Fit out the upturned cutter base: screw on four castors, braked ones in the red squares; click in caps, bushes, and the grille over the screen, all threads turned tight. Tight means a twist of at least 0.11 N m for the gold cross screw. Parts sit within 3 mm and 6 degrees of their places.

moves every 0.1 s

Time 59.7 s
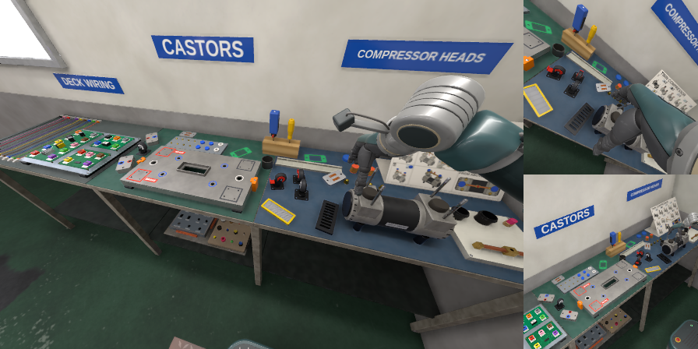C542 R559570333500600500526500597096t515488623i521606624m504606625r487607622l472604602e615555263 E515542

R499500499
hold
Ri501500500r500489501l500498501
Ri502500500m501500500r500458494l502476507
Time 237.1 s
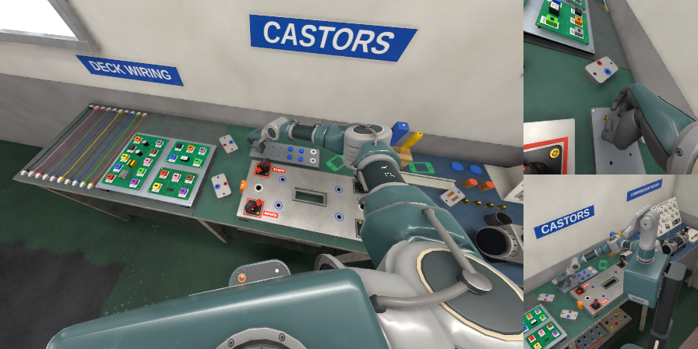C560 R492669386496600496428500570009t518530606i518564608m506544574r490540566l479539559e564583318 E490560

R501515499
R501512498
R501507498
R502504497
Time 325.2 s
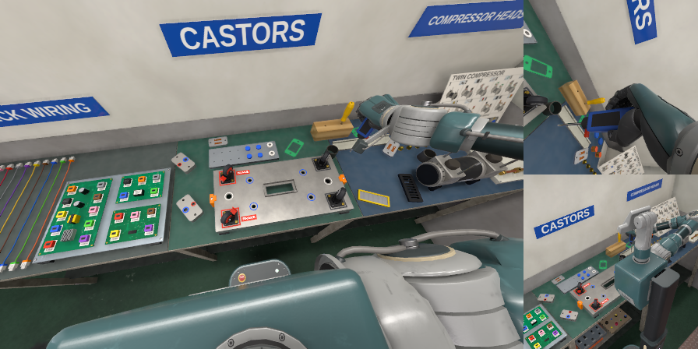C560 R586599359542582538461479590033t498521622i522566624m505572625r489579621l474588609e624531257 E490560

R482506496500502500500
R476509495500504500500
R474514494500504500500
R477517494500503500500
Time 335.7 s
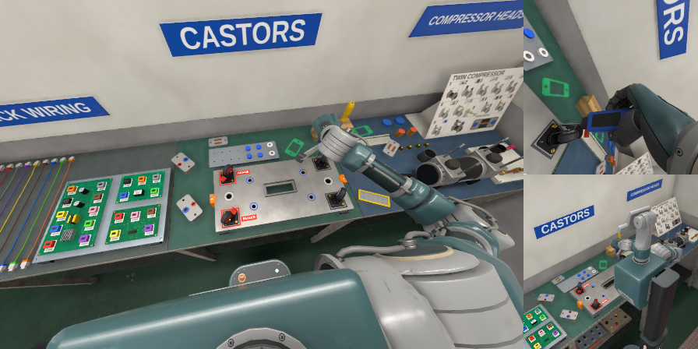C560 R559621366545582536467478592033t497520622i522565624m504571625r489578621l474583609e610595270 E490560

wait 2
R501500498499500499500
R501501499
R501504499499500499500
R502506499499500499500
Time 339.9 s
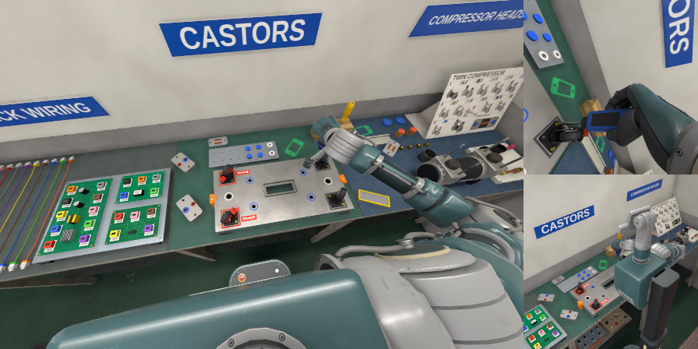C560 R559624365542582540455481587034t500519623i522565625m504572625r488578622l474583609e614589267 E490560

R502496498502496501500t515545484i498483493l499499500
R502496498502496501500
R502496498502496501500t513545484i498482493
R501499497500496500500t512544484l499497500
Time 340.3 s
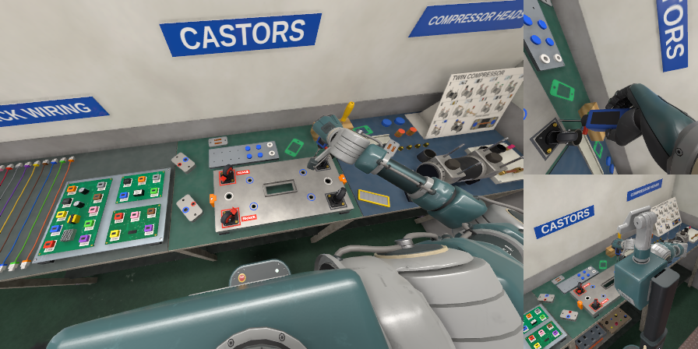C560 R559622365538581544449480583035t502520623i522567625m504572625r488577621l473582609e616586266 E490560

R503502497500496500500t509543483i498479492
R504501497500496500500
R503501497500495501500t508543484m501486495l500497500
R503500497501495500500
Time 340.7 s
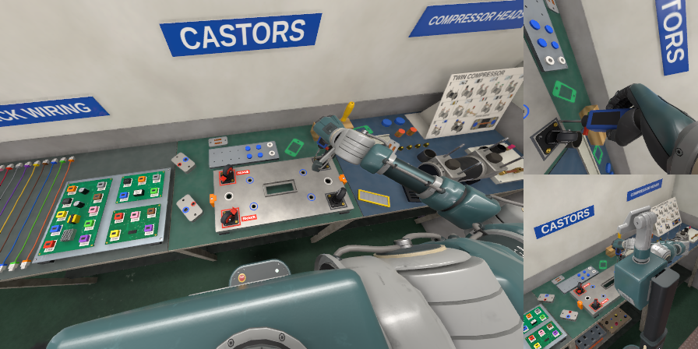C560 R559622365536582545444480580034t501520623i521567625m504572625r488577621l473581609e618582265 E490560

R503500498501496500500
R502499498500496500500t508543484l501496500
R502500498
R502500497t507542484i499480493
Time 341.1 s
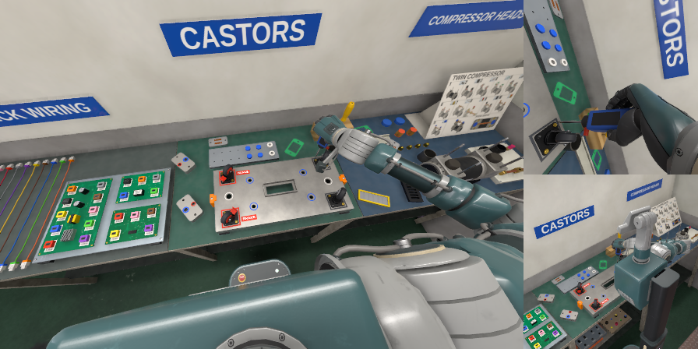C560 R560622365533581547440480577034t499520622i521567624m505572625r488577621l474581609e620579264 E490560

hold
hold
hold
R502497498t507542484i499482493l500495501
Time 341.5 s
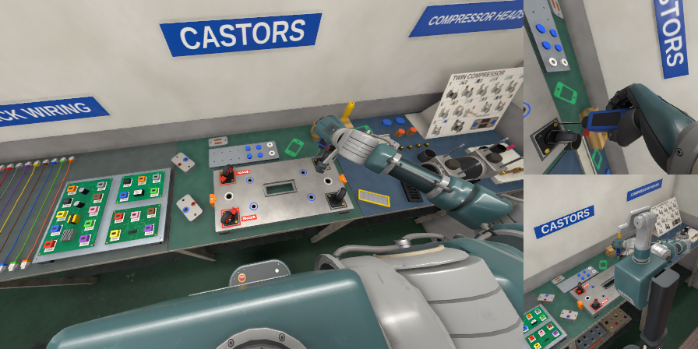C560 R560622365533581547440480577034t498520622i521566624m505572625r488577621l474581609e620579264 E490560

R502493498
R502485498
R502479499
R503472500r501495499l500495501
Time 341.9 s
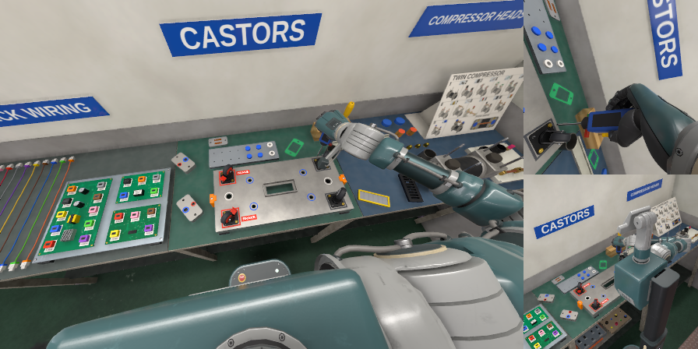C560 R560615365533581547440480577033t496520622i521565624m505571625r488578621l474582609e621576265 E490560

R504469502500502500500
R505471508500505500500
R508477516500508500500t509542485i499484494l500496501
R511486527501512500500
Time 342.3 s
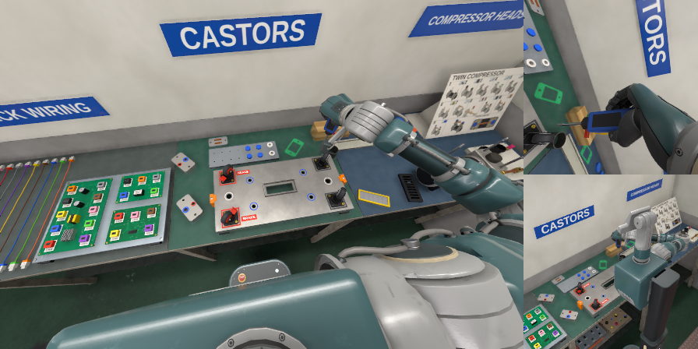C560 R562605370537582544446480582033t495520621i521565624m505571625r489578621l474584609e620575269 E490560

R513494535501516499500
R514500541501518499500
R514503544501519499500
R514506545501520499500
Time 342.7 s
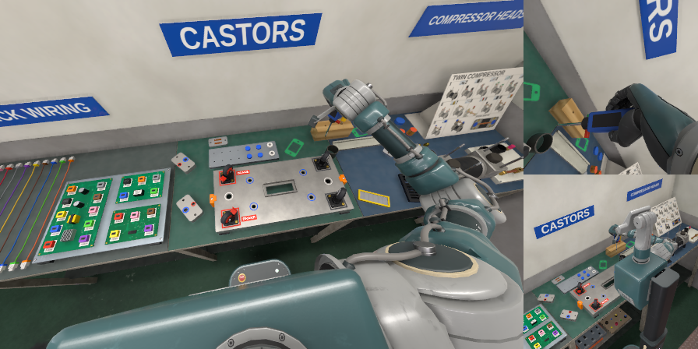C560 R567605386547581534468480593033t495520621i521564624m505571625r489578621l474584609e608588282 E490560

R514508545501520499500
R515509546501520499500e454509544
R516509545501520499500
R515509543501519499500l499496501
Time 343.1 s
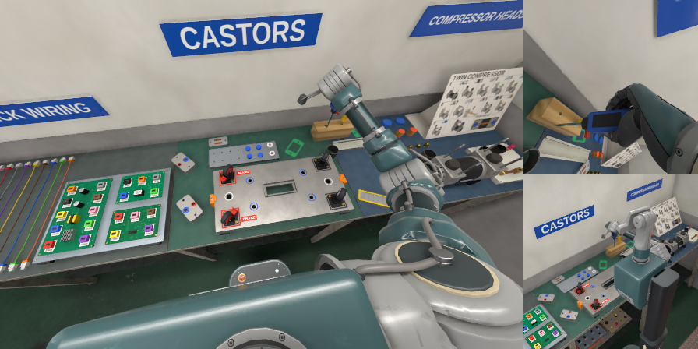C560 R573609405555581519496481598033t495520621i521564624m505571625r489578621l474584609e591593297 E490560

R513510538501517499500
R511510529501513499500
R508509520501509499500
R506507510501505499500
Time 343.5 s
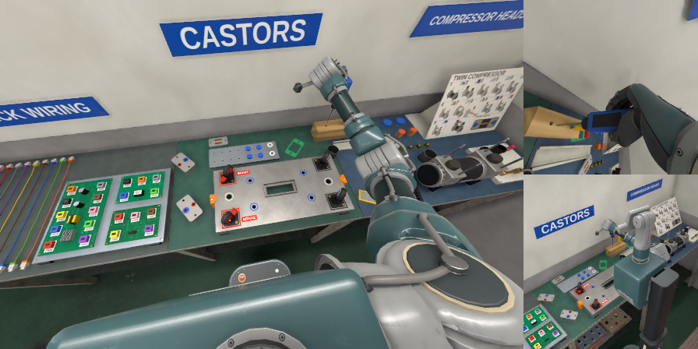C560 R576612416558581509512481597033t495520621i521565624m505571625r489578621l473584609e578591308 E490560

R504505503
hold
R502502498
hold
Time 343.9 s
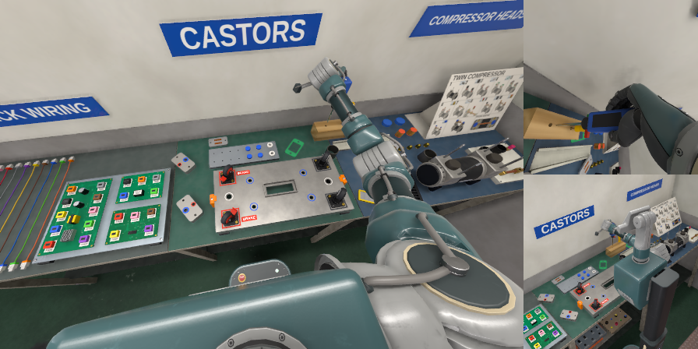C560 R576613417558581509513480597033t495520621i521564624m505571625r489578621l473584609e576591309 E490560

hold
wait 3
R500499498
hold
hold
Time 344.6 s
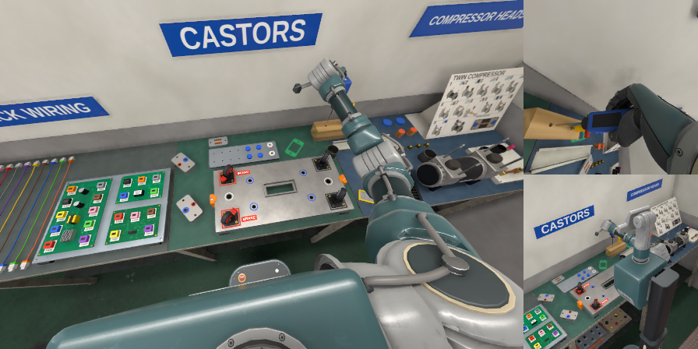C560 R576613416559581509513480597033t495520621i521564624m505571625r489578621l473584609e576591309 E490560

R501500498
hold
R501501498
R502502498
R502504498
R503506498501501501500
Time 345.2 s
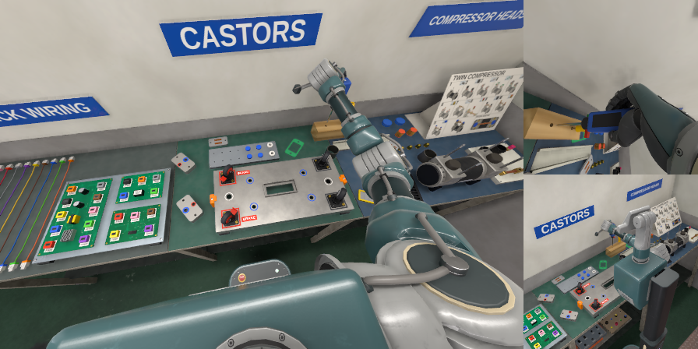C560 R576614417559581509513480597033t495520621i521564624m505571625r489578621l473584609e576591309 E490560

R503508498
R503509498
R502509498
R501509498
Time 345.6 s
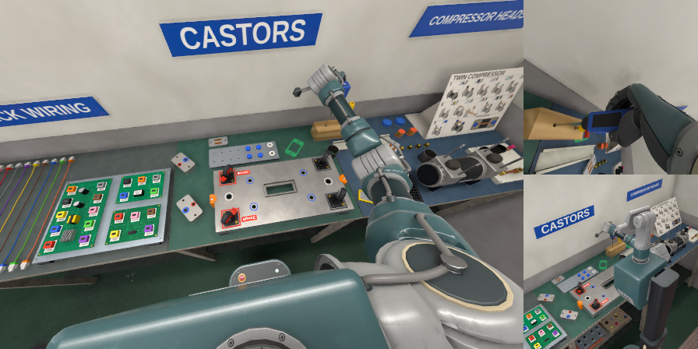C560 R577618417558581509514479597033t495520621i521564624m505571625r489578621l473584609e576592308 E490560

R501509498
R501507498
R502505498i500485495r499495500l499496501
R501503498
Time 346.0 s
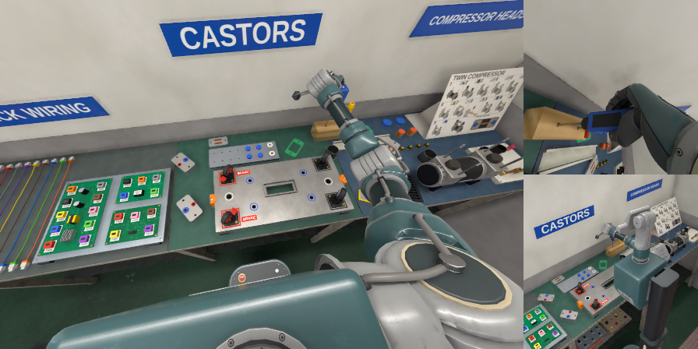C560 R577621416558581509513480597033t495520621i521564624m505571625r488578622l473585609e575593307 E490560

R501502498
hold
hold
R501504498
R501508498
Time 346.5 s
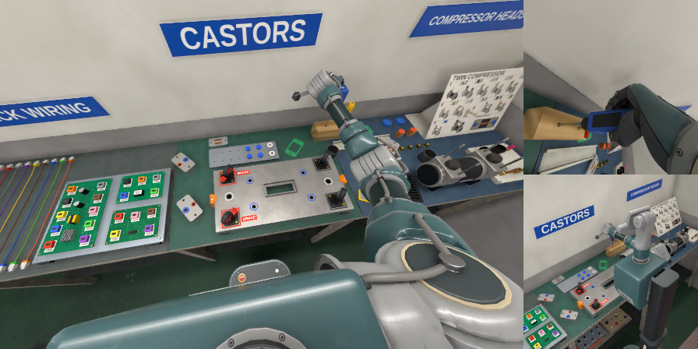C560 R577622417558581509513479597033t495520621i522564624m505571625r488578622l473585609e575593308 E490560

R501515498
R502523498
R502532497499500501500
R502525499
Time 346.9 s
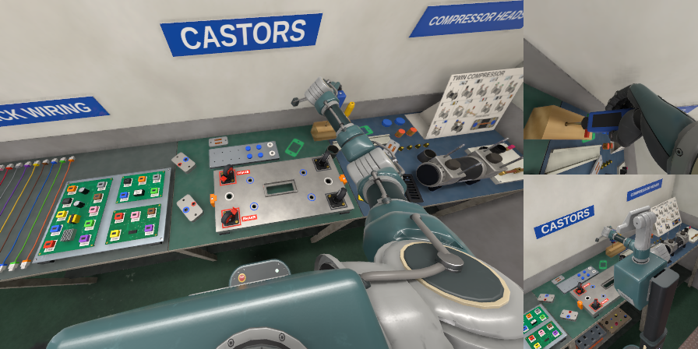C560 R577629417558581509513479597033t495520621i522564624m505571625r488578622l473585609e574596307 E490560

R501516497
R501510497
R501507497
R500504498
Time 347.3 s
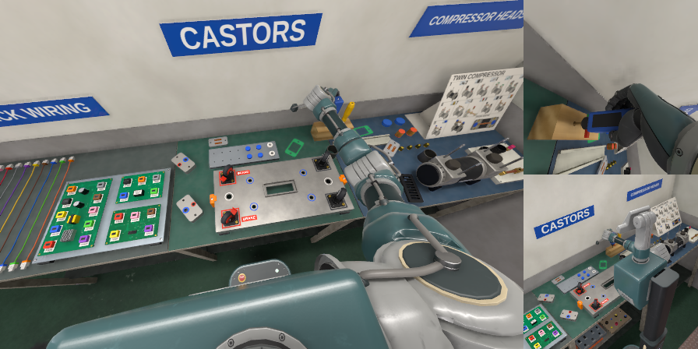C560 R577635417558581509513479597033t495520621i522564624m505571625r488578622l473585609e573597306 E490560

hold
R501501498
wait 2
R502502498t504522496i500493498m500493498r500497500l500498500
Rt500499500i500499500m500499500r500499500l500500501
R501502498i500501500m500501500r500501500l500501500
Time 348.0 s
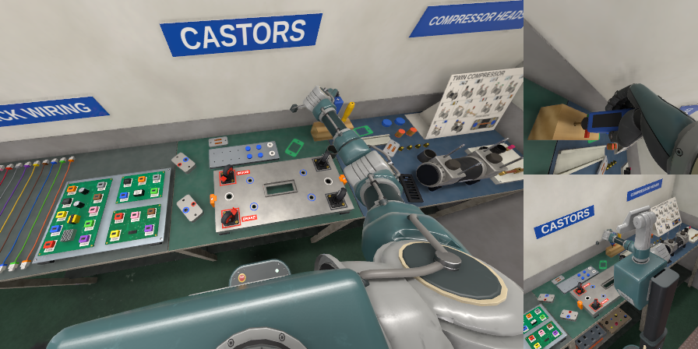C560 R577635417558581510513479597034t495519622i523564624m505572625r488578622l473586609e573597306 E490560

Rt500499500i500502500m500502500r500502500l500501500
Ri500503500m500503500r500503500l500501500
Rt500499500i500503500m500503500r500503500l500503500
Rt509493501i500510501m500508500r500508500l500507498
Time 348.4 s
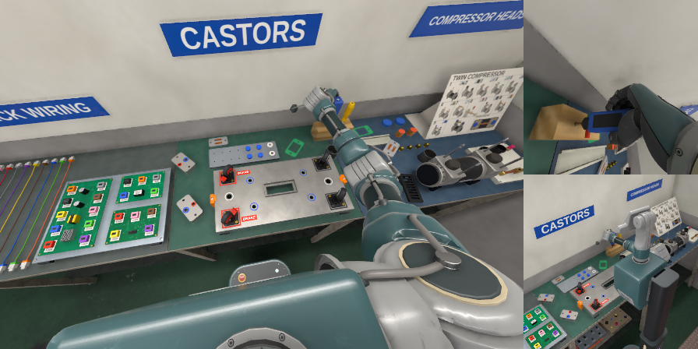C560 R577635417558581509513479597040t494517621i522567624m505575625r488581622l473589609e573597306 E490560

Rt516488502i499515501m500513500r500512500l500510496
Rt516490502i499515501m500512500r500511500l500511495
Rt510496501i499510500m499506500r500505499l500506497
Rt505500501m499500500r500500499l499500500
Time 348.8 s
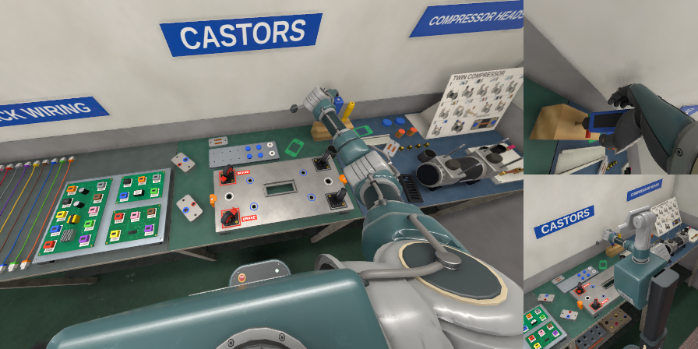C560 R577636417558581509513479597065t511506624i522584625m504588625r488593622l473601604e572597306 E490560

Rt503501500r500497500l500497502
Rt502501500m500499500r500496500l500496502
Rr500495500l500496502
Rl500497501
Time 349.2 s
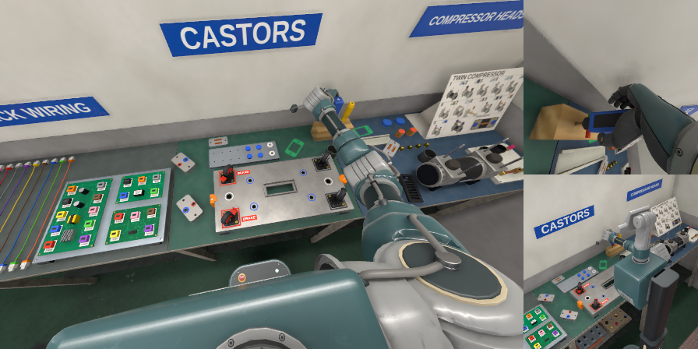C560 R577636417558581509513479597064t514507624i521586625m504587625r488589621l473596607e572597306 E490560

Rl500497501
Rl500497501
R501499498l500497502
R501497498l500496501
